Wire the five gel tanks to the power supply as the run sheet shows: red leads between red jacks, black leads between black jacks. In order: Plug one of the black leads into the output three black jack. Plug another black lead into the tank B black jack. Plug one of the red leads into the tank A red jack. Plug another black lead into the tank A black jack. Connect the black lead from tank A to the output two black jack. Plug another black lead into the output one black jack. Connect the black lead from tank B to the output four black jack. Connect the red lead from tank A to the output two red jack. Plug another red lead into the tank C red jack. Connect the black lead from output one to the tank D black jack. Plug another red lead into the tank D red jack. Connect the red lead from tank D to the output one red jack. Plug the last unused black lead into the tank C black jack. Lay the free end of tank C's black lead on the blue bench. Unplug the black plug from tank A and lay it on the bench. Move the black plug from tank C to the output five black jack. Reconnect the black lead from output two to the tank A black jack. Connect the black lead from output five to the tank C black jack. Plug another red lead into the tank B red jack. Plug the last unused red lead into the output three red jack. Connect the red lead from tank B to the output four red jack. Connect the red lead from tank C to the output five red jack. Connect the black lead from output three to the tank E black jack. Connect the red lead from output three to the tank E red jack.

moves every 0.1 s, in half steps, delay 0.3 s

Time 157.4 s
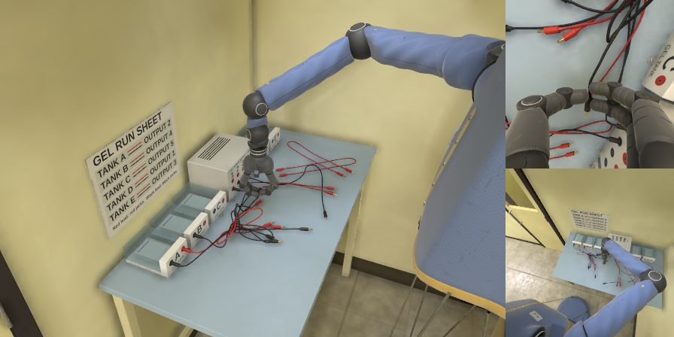C534 R499738561500600499401500516001t500487659i515508659m485512660e589608599

R528496555
R525498546
R521498537
R510496518
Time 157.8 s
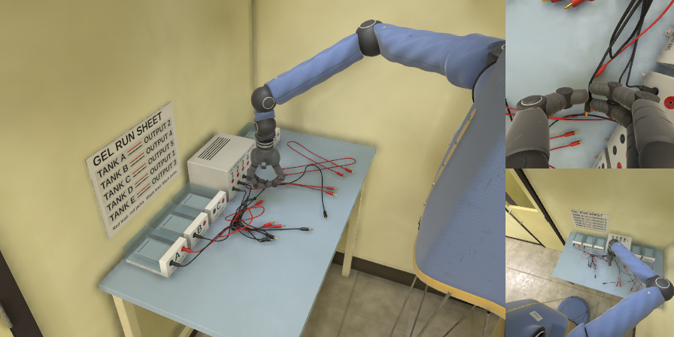C534 R506739574500600499401500516001t500487659i515509659m485512660e599607603

R504496503
hold
R500498498
hold
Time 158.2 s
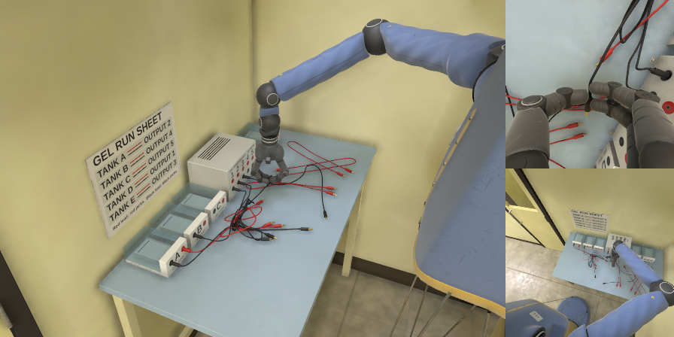C534 R509739581500600499401500516001t500487659i515509659m485512660e605606605

hold
hold
hold
hold
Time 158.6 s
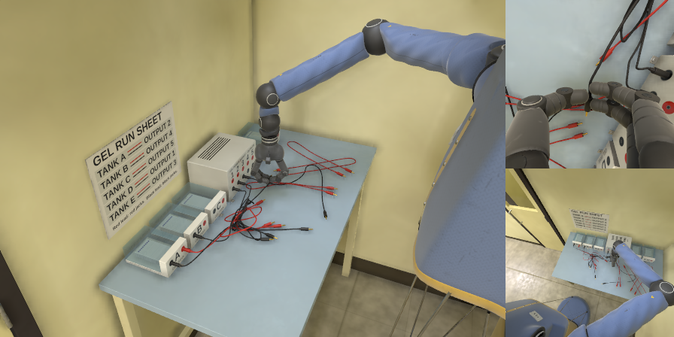C534 R509739581500600499401500516001t500487659i515509659m485512660e605606605

R502496500
R505498513e502498500
R510498529e507492504
R511498537e511496504
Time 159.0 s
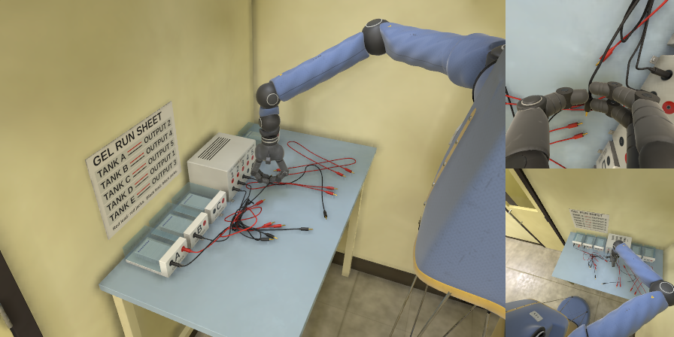C534 R509739581500600499401500516001t500487659i515509659m485512660e605606605

R512500539
R514500542
R516500542
R516500540
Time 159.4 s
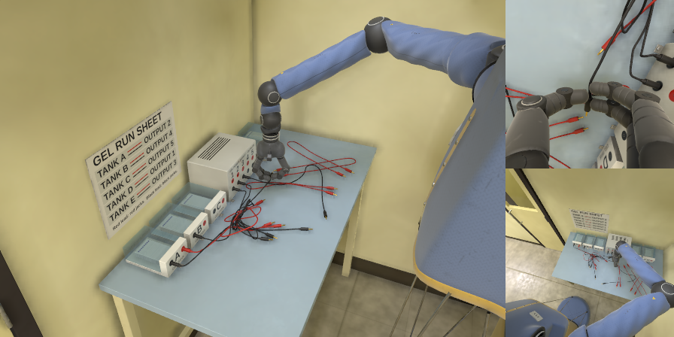C534 R511739587500600499401500516001t500487659i515509659m485512660e606605606

R514500540
R513500537
R512498533
R509498518
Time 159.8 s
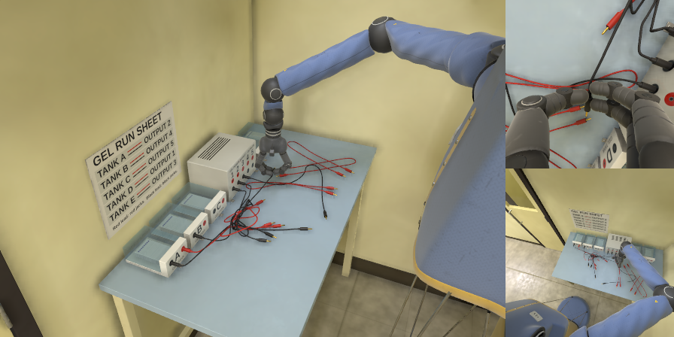C534 R513740597500600499401500516001t500487659i515509659m485512660e610605607

hold
hold
hold
hold
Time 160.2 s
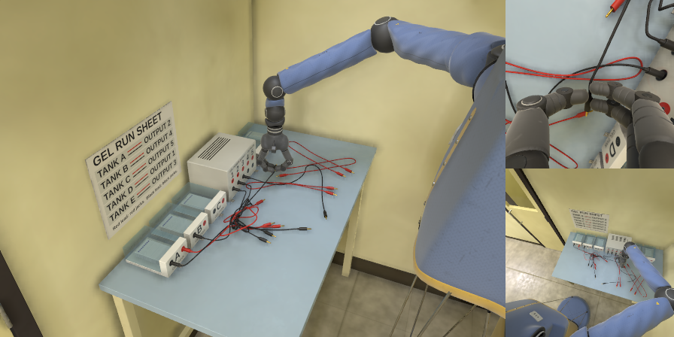C534 R515741602500600499401500516001t500487659i515509659m485512660e613605607

R492498488502480500500e487496495
R482500480504458503500e479492494
R477500485503442505500e476490495
R479500494503432507500e486490497
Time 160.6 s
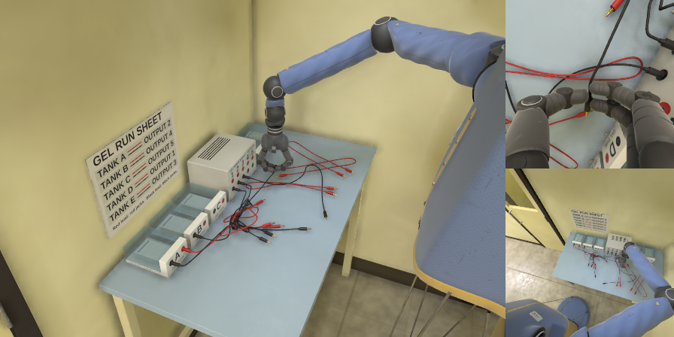C534 R515741602500600500401500514001t500487659i515509659m485512660e613605607

R478496498502426509500e494490499
R480496500502426509500e490486498
R484500501502426509500
R481498502500426508500
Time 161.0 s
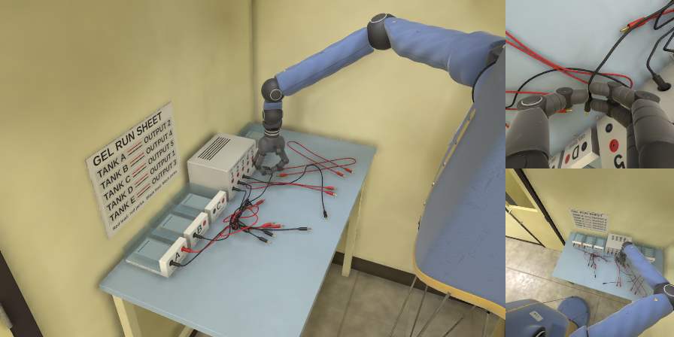C534 R510741601496600501406496467001t500487659i515508659m485512660e609602607

R483504503498426508500
R481508502498430508500e481496494
R482514507499450506500e477500491
R482514507499470504500
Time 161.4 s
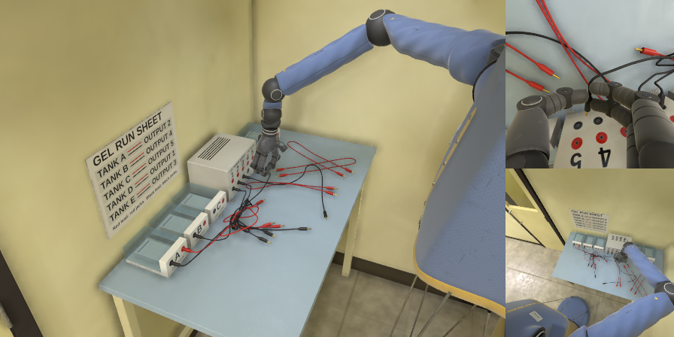C534 R505742601490600497439492421001t500487659i515508659m485512660e608599606

R491508502500486502500
R498500502
hold
hold
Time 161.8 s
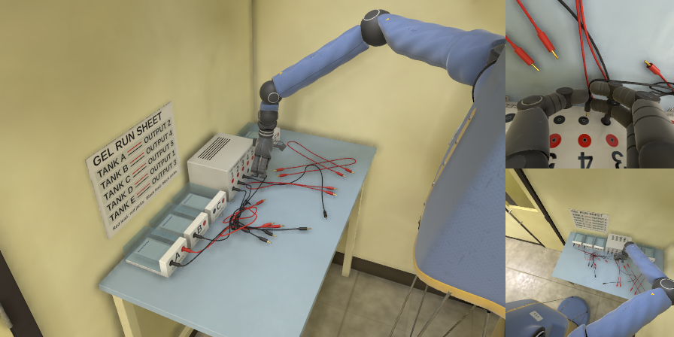C534 R501746602489599492469489405001t500487659i515509660m485512660e603599605

hold
hold
hold
hold
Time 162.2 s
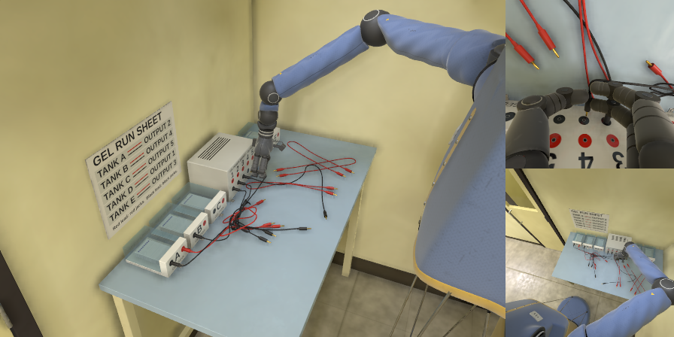C534 R501746603489599492470489405001t500487659i515509660m485512660e603599605

R498496498502502500500
R496496501502506502500
R493496503502508502500
R493496505
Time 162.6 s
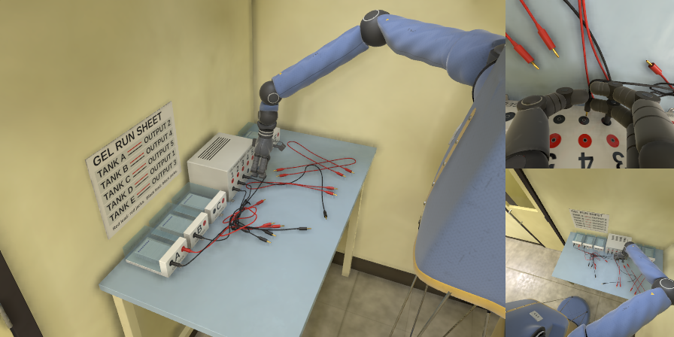C534 R501746603488599493469489405001t500487659i515509660m485512660e603599605

R491496502
R492496500
R493496503
R493496503
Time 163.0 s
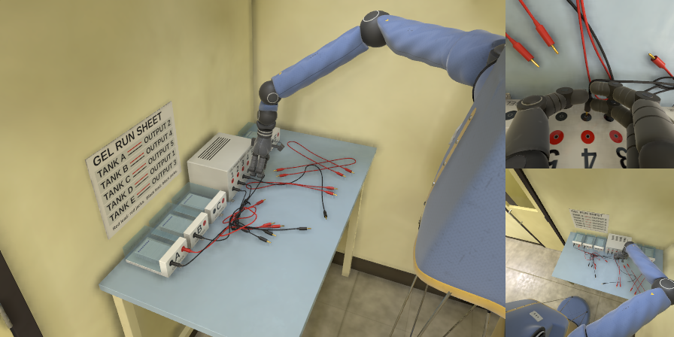C534 R499746604487599494465490407001t500487659i515509660m485512660e603600605

R491496502
R489496502
R489496502
R489496502
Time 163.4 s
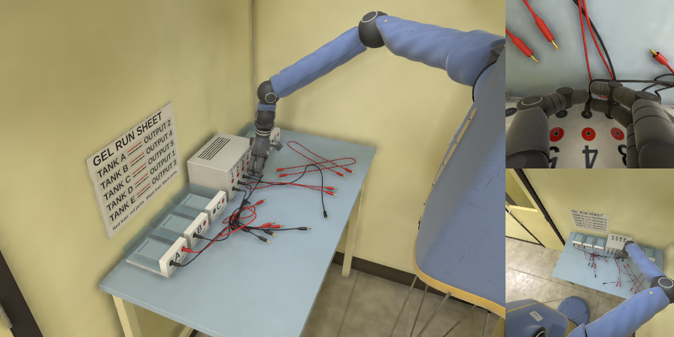C534 R498746605487599494465490407001t500487659i515509660m485512660e601600604

R489496504
R487494505
R485494505
R483494505
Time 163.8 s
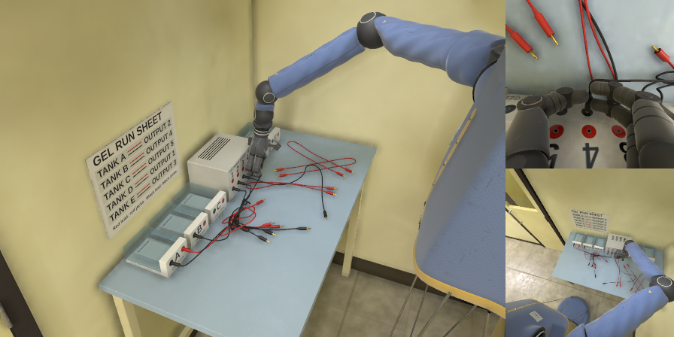C534 R496746605487599494465490407001t500487659i515509660m485512660e600600604

R485496503
R492496500
R498494498
R503494496
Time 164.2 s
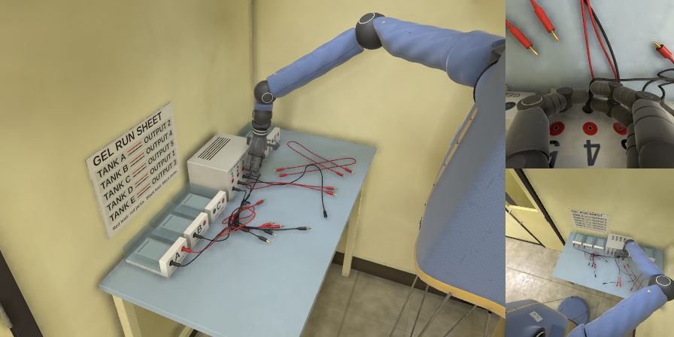C534 R495746606487599494465490407002t500487659i515510660m485512661e598601603

R505494497
hold
hold
hold
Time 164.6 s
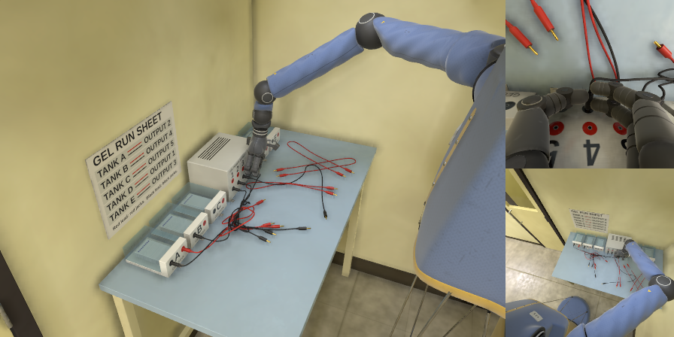C534 R495746606487599494466490407002t500487659i515510660m485512661e599601603

R498496498
R494496499
R489496502
R487496502
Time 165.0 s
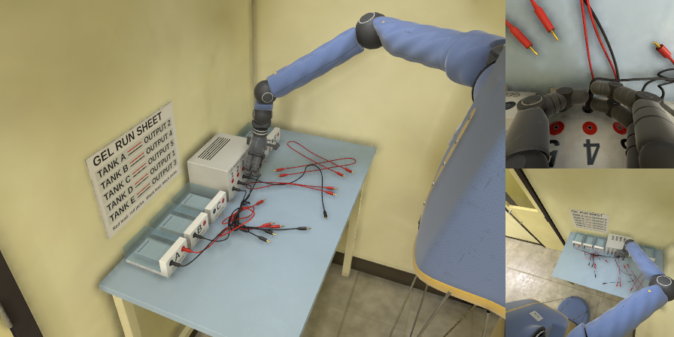C534 R495746606487599494465490407002t500487659i515510660m485512661e599600603

R487494502
R487494502
R487496502
R487494502
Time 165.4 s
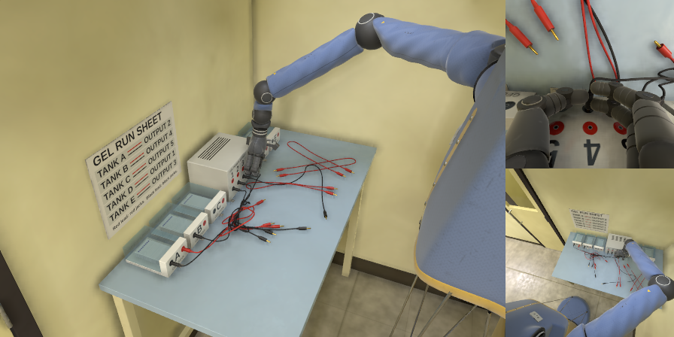C534 R494746606488599494465490407002t500487659i515510660m485512661e598601603

R487494502
hold
hold
hold
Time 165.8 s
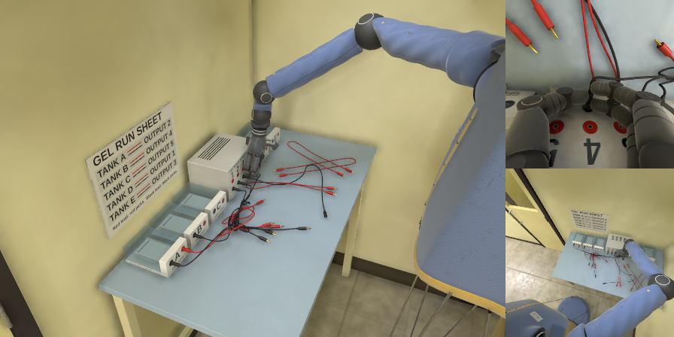C534 R494746606488599494465490407002t500487659i515510660m485512661e597601603

R498496498
R496494497
hold
hold
R501496496
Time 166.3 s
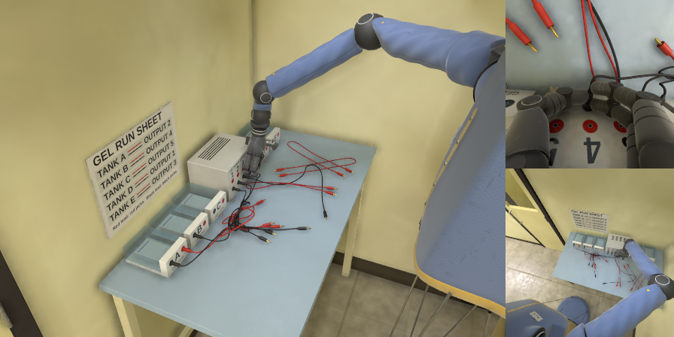C534 R494746606487599494465490407002t500487659i515510660m485512661e598601603

hold
hold
hold
R500496498i500495498m500494497
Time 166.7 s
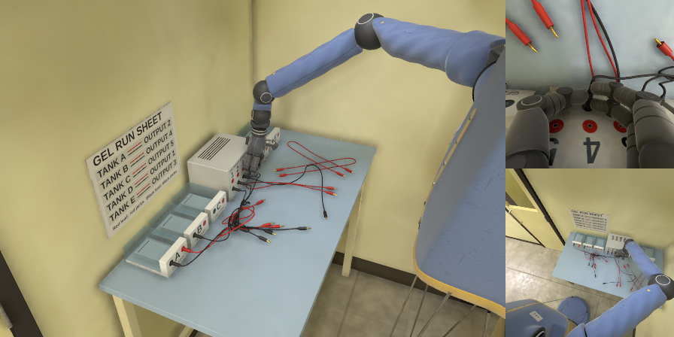C534 R494746606487599494465490407002t500486659i515510660m485512661e598601603

Rt500504497i500497499m500496498
Rt500499499i500503500m500502499
Rt500494500i500508500m500506499
Rt500493500i500508500m500507499
Ri500507500
Ri500503500
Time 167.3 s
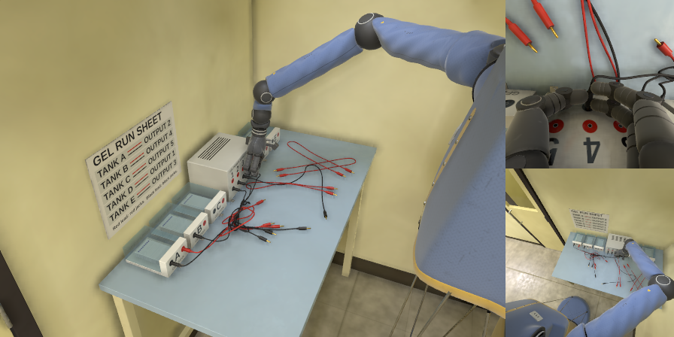C534 R494746606487599494466490407004t500486659i515512660m485513660e598601603

Ri500501500
hold
R505496495499502496500
R508494491495504493500
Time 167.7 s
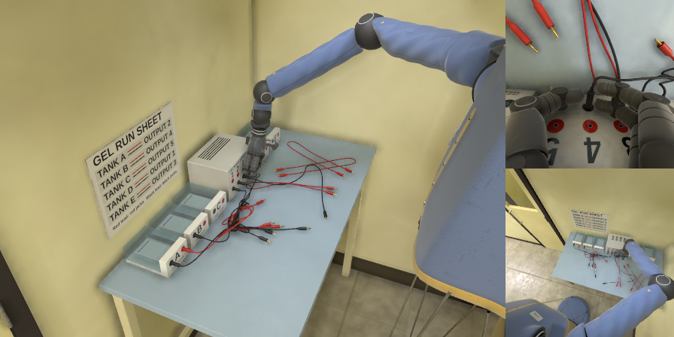C534 R494746606487599494466490407017t500479659i515519660m485519660e598601603

R510492492494506491500
R512494490496506489500
R510496492497502493500
R505496495498500498500
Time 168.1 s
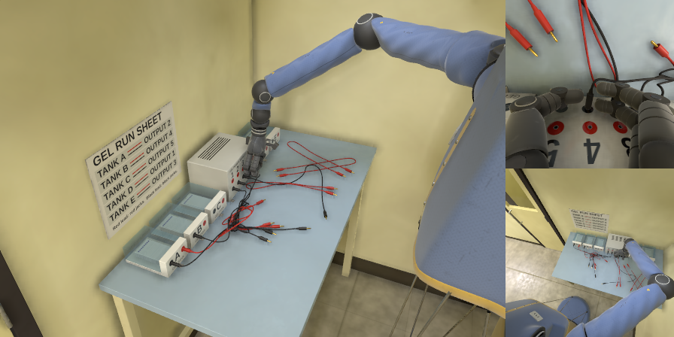C534 R495745606490599492463489408018t500479659i515519660m485519660e597601603

Rt500501500
hold
Rt500503500i500498501m500498501
Rt500505500i500496501m500496501
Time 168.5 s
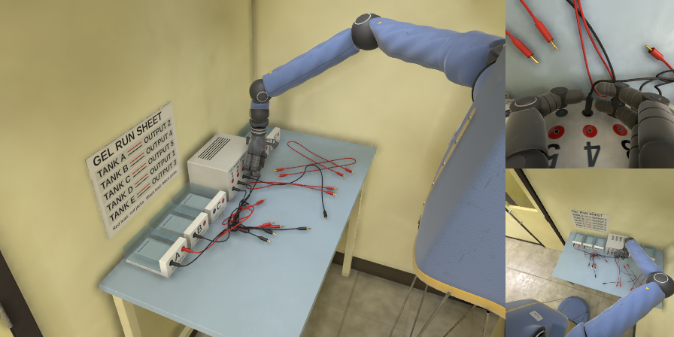C534 R496745605494599490461489409017t500479659i515518660m485519660e595601602

Ri500496500m500495500
Rt500504500i500495500m500495500
Rt500504500i500495500m500495500
Rt500504500i500495500m500495500
R500496498t500504500i500494500m500495500
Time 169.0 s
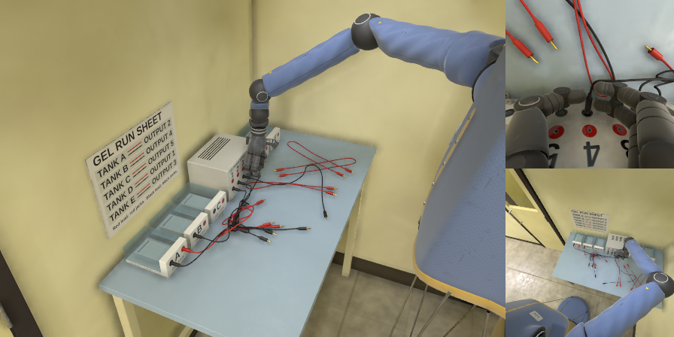C534 R496745605494599490461489409010t500484659i515516660m485516660e595601602

Rt500499499i500494499m500499499
Rt500499499i500493499
Ri500493499m500500499
Rt500501499i500498498m500499499
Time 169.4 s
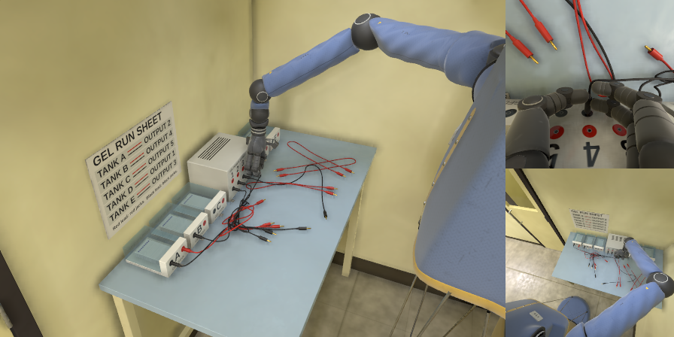C534 R496745605494599490461489409002t500487660i515512661m485512661e595601602

Rt500504498i500497497m500497499
Rt500506497i500496496m500495498
Rt500507497i500495497
hold
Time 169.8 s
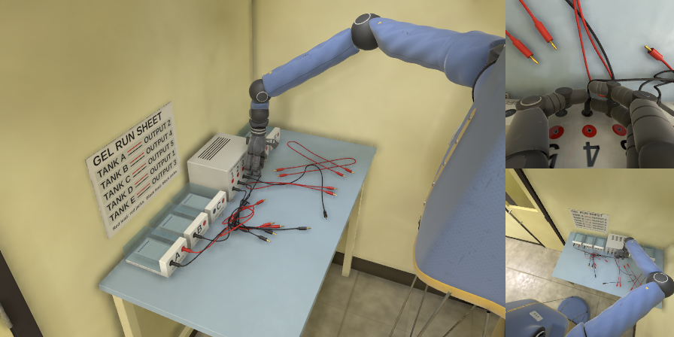C534 R496745605494599490461489409001t500486659i515507662m485511660e595601602

Rm500494497
hold
hold
hold
